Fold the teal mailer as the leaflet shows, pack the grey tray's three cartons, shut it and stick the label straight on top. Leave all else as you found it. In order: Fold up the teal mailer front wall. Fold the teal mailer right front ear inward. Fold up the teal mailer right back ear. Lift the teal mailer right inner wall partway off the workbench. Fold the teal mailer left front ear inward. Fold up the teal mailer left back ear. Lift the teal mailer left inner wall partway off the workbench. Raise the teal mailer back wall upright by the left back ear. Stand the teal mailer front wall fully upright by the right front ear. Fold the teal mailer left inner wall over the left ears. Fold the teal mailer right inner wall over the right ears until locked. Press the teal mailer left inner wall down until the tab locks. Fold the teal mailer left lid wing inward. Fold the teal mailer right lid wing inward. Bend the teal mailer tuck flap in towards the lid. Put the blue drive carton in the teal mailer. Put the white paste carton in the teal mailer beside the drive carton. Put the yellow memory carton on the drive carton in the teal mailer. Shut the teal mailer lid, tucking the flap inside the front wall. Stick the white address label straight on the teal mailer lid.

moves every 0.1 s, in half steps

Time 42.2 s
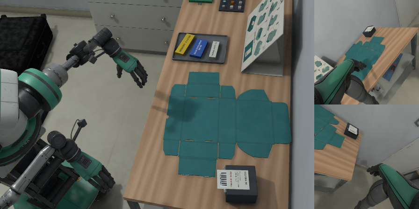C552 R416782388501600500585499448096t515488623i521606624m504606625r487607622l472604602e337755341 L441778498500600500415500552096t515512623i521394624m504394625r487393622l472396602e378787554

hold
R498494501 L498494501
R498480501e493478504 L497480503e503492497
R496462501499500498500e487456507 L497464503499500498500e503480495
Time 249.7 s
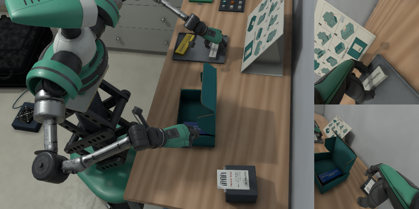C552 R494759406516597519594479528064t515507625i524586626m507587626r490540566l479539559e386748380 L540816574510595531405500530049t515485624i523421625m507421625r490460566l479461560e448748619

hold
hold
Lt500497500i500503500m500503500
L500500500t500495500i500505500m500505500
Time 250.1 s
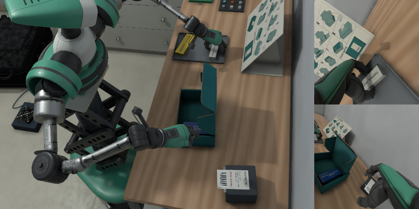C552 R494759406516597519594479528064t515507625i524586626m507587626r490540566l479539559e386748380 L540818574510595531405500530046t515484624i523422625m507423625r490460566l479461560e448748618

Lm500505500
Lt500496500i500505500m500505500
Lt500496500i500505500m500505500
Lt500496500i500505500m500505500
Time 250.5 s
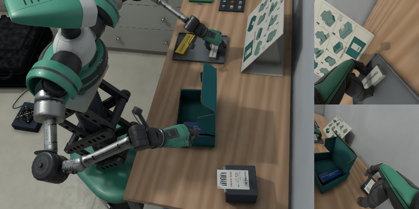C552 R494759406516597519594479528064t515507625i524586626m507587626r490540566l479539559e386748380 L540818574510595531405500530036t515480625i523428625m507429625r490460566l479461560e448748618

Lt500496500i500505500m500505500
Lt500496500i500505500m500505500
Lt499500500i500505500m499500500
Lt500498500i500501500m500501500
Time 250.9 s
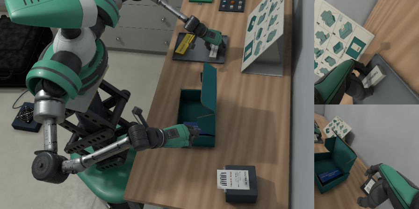C552 R494759406516597519594479528064t515507625i524586626m507587626r490540566l479539559e386748380 L540818574510595531405500530031t515478625i523432626m506432626r490460566l479461560e448748618

Lt500493499i500502500m500503499r500500499l500500499
Lt501488497i500503498m500505498r500500497l501500497
L500494500t501486497i500505499m500506498
L500458500t501488497i499505498r500500497
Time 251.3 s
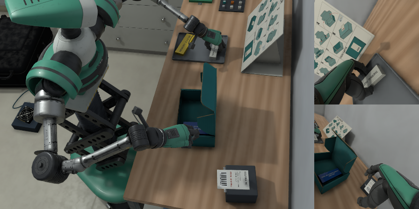C552 R494759406516597519594479528064t515507625i524586626m507587626r490540566l479539559e386748380 L540817574510595531405500530028t515476624i524432625m507432625r490460564l479461558e448748619

L499416496500502500500i499507499m499507498r500500497l501500497
L489398480500510500500r500500497
L475410459500518500500t501488498r500500497
L463442439500528500500r500500497l500500498
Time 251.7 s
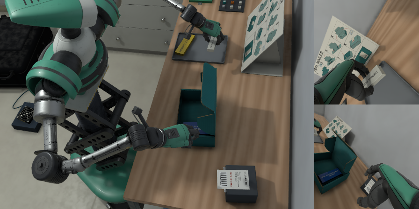C552 R494759406516597519594479528064t515507625i524586626m507587626r490540566l479539559e386748380 L537798568513594530408500538028t515476624i523433626m506433625r490460560l479461555e446742621

L456472427500534500500
L452490420500538500500m500506498r500499497l500500498
L450496420500538500500
L450498420499538502500
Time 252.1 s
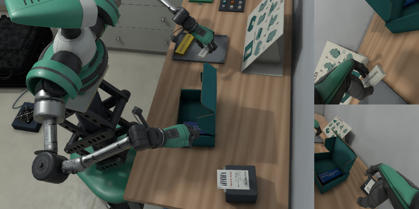C552 R494759406516597519594479528064t515507625i524586626m507587626r490540566l479539559e386748380 L527796552521594526421500561028t515476625i523433626m506433625r491459557l479461553e445741621

L450498420499538502500r499499499l500499499
L452498420498538501500
L452498422500536500500
L451498422500536500500r500498499l500499499
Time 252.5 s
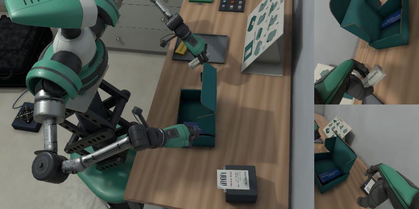C552 R494759406516597519594479528064t515507625i524586626m507587626r490540566l479539559e386748380 L517796535526594520440500580028t515476625i523433626m506433625r490459557l479460552e448744620

L451498422498538501500
L452498422498538501500e524520479
L452498422500538500500
L452498422500538500500
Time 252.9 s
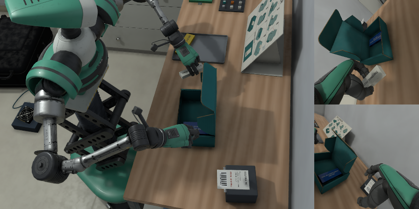C552 R494759406516597519594479528064t515507625i524586626m507587626r490540566l479539559e386748380 L507795519531594512464500593028t515476625i523433626m506433625r490457556l478459551e452749615

L452498422499538502500
L452496422499538502500
L456498427498534501500
L471500454500522500500
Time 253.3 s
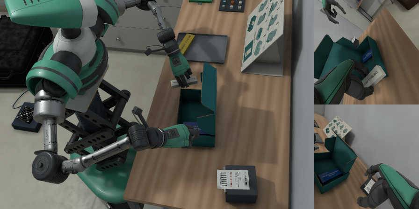C552 R494759406516597519594479528064t515507625i524586626m507587626r490540566l479539559e386748380 L498795503533594504488500599028t515476625i523433626m506433625r490457556l478459551e459756607

hold
hold
L501498502498500501500
hold
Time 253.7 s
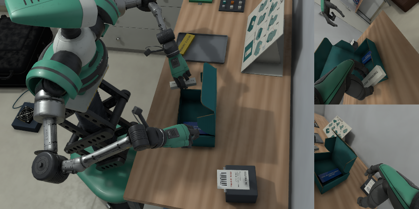C552 R494759406516597519594479528064t515507625i524586626m507587626r490540566l479539559e386748380 L497795502533594503490500600028t515476625i523433626m506433625r490457556l478459551e459756606

hold
L513500470500506500500
L527500439500514500500
L535500422500518500500
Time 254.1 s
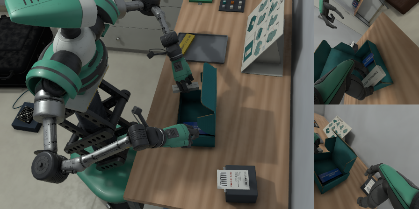C552 R493759406516597519594479528064t515507625i524586626m507587626r490540566l479539559e386748380 L501795494533595501496500600028t515476625i523433626m506433625r490457556l478459551e463759600

L537498422500518500500
L536498424498518501500e541508427
L533500427498516499500
L529516437498514499500
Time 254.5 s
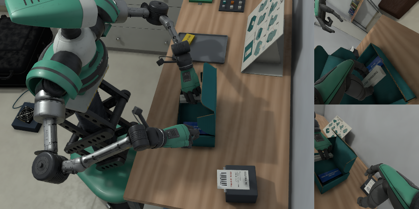C552 R494759406516597519594479528064t515507625i524586626m507587626r490540566l479539559e386748380 L508795478532595497509500600028t515476625i523433626m506433625r490457556l478459551e472762585

L524536448500512500500
L515558471500508500500
L506574490
L502578501
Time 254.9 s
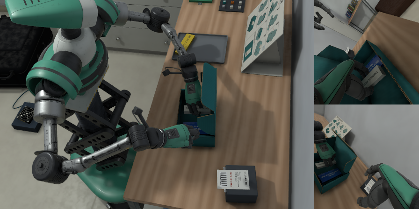C552 R494759406516597519594479528064t515507625i524586626m507587626r490540566l479539559e386748380 L511808473532595496514500599028t515476625i523433626m506433625r490457556l478459551e472766578

L501568502
L498552501
L500536500t500491498i500504499m500504499l500499500
L500518500t500497500i500501500m500501500l500499500
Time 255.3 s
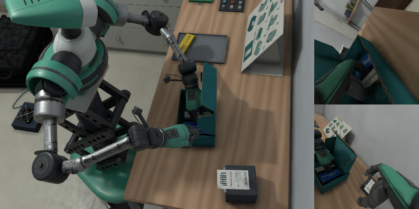C552 R494759406516597519594479528064t515507625i524586626m507587626r490540566l479539559e386748380 L511818473532595496514500599028t515476625i524433625m506433625r490457556l478458551e470770577

Lt500501500i500499500m500499500l500501500
Lt500501500i500498500l500501500
Lt500502500i500498500m500498500
Lt500502500i500497500m500497500
Lt500505500i500493500m500493500r500501501l501500501
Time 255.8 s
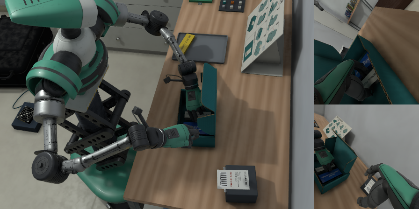C552 R494759406516597519594479528064t515507625i524586626m507587626r490540566l479539559e386748380 L511818473532595495514500599033t515479625i523431625m506431625r490457556l478459551e470770577

Lt500507500i500488500m500489500r500500503l501502503
Lt500505500i500488500m500488500r500501504l501501505
Lt500502500i500490500m500490500r500503504
Lr500502506l500500502
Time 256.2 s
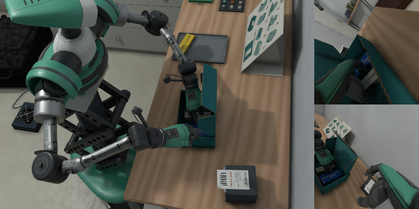C552 R494759406516597519594479528064t515507625i524586626m507587626r490540566l479539559e386748380 L511818473532595495514500599051t515485625i523420625m506418625r490459561l478460556e470770577

Li501496500m501498500l500500502
Lm501501500
Li501499500m500504500r500500502l501500502
Li501500500
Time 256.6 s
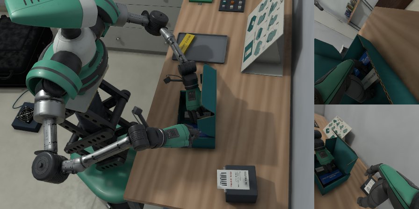C552 R494759406516597519594479528064t515507625i524586626m507587626r490540566l479539559e386748380 L511818473532595495514500599051t515485625i523418625m507419625r490460565l478461557e470770577

Li501501500m500503500l500500502
Li501502500r500500501l500500502
Li501502501m500501500
L499486502i501503501
L496446501
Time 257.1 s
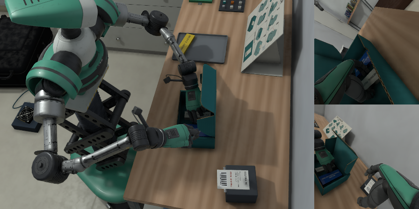C552 R494759406516597519594479528064t515507625i524586626m507587626r490540566l479539559e386748380 L511817473532595495514500599049t515485625i525420626m506422625r490460566l478461560e470770577

L493408504500498500500t500505500i500497500m500495500
L487396514500496500500t500507499i499494499m500493500
L478414535502492499500
L469446564502486499500t500503500i499497500e486470566
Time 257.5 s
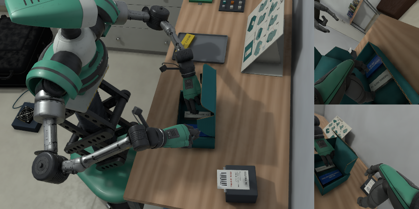C552 R494759406516597519594479528064t515507625i524586626m507587626r490540566l479539559e386748380 L508799476533594497511500599059t515491624i524416625m506416625r490460566l479461560e472764581

L463476588500480500500
L460492599501476502500
L462496601501476502500
L471494603499474504500
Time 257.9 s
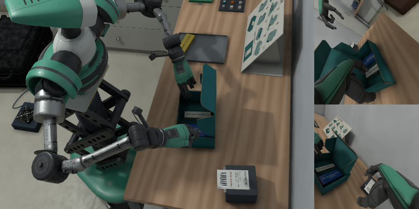C552 R494759406516597519594479528064t515507625i524586626m507587626r490540566l479539559e386748380 L501795495533594501495501600061t515491625i524415626m506415625r490460566l479461560e463759600

L482496604498470507500
L493498605496468509500
L501498607496468509500
L505496606496466509500
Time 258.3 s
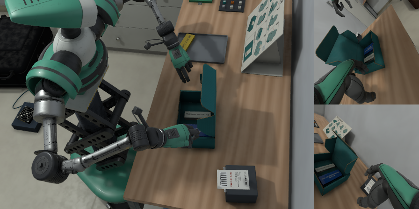C552 R494759406516597519594479528064t515507625i524586626m507587626r490540566l479539559e386748380 L498795515528596504476503597061t515491625i524415626m506415625r490460566l479461560e449747618

L507496606494466510500
L507498606494466510500
L510498607494464510500
L510496607495464512500
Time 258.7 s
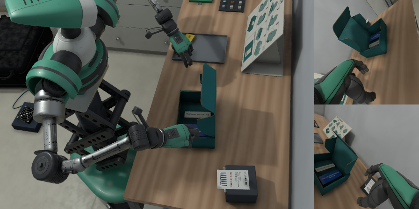C552 R494759406516597519594479528064t515507625i524586626m507587626r490540566l479539559e386748380 L500794540519598506450505586061t515491625i524415626m506415625r490460566l479461560e434727627

L510496607495466512500e434426509
L510498607494466510500e435438505
L510498607492466510500
L508496610492464510500
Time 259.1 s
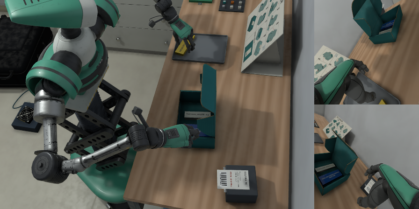C552 R494759406516597519594479528064t515507625i524586626m507587626r490540566l479539559e386748380 L502794562510599504430504571061t515491625i524415626m506415625r490460566l479461560e421713628

L510496609494466510500
L510498607494466510500
L507514597496468509500
L505544573498476507500
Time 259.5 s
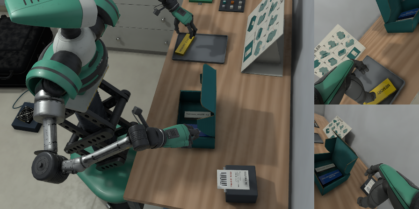C552 R494759406516597519594479528064t515507625i524586626m507587626r490540566l479539559e386748380 L503795584502600501414502552061t515491625i524415626m506415625r490460566l479461560e414707627

L503560545497486505500
L503542518
hold
L498500501
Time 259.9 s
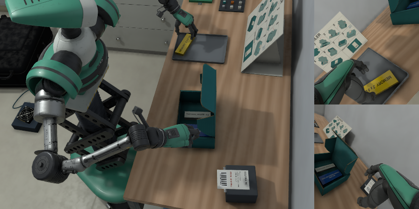C552 R494759406516597519594479528064t515507625i524586626m507587626r490540566l479539559e386748380 L504803589500600499411500546061t515491625i524415626m506415625r490460566l479461560e416709627

hold
hold
L498538499
L495574497
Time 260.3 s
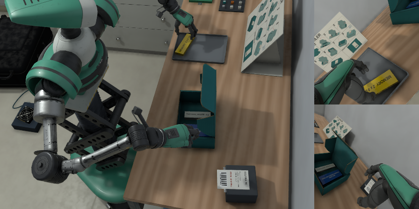C552 R493759406516597519594479528064t515507625i524586626m507587626r490540566l479539559e386748380 L503805589500600500411500546061t515491625i524415626m506415625r490460566l479461560e417710627

L496580499500502500500
L498558501
L498532501
hold
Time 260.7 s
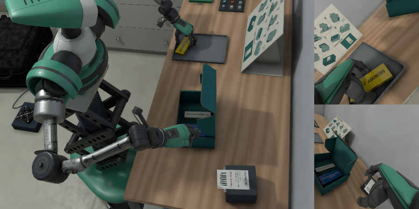C552 R494759406516597519594479528064t515507625i524586626m507587626r490540566l479539559e386748380 L503818589500600500412500547061t515491625i524415626m506415625r490460566l479461560e423715628

hold
Lt500498500i500502500m500503500
Lt500496500i500504500m500505500
Lt500496500i500504500m500505500
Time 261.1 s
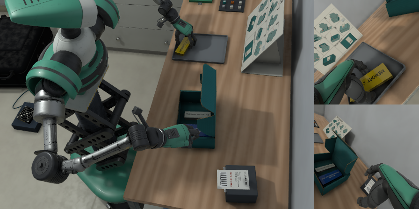C552 R494759406516597519594479528064t515507625i524586626m507587626r490540566l479539559e386748380 L503818589500600500412500547058t515490625i524417626m506418625r490460566l479461560e423715628

Lt500496500i500505500m500505500
Lt500496500i500505500m500505500
Li500505500m500505500
Lt500496500i500505500m500505500
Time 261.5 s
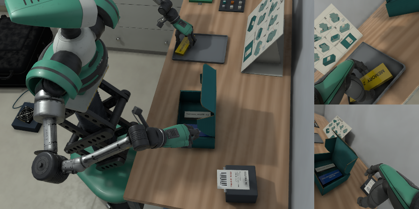C552 R494759406516597519594479528064t515507625i524586626m507587626r490540566l479539559e386748380 L503818589500600500412500547047t515485625i524423626m506424625r490460566l479461560e423715628

Lt500496500i500505500m500505500
Lt500501500i500506500m500499500
Lt500498500i500501500m500501500
Lt500493499i500502499m500503499r500500499l500500499
